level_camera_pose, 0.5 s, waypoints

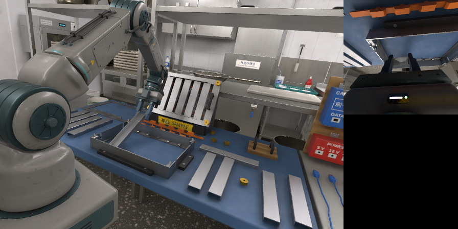R -102 304 821, -23 86 -45, 90 0 -45, 40. Base. Camera 1221, 3 32 95, 99 -11 0
R475576455477586455590500455040 B500500500

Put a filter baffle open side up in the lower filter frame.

R474586455492598484589500455038
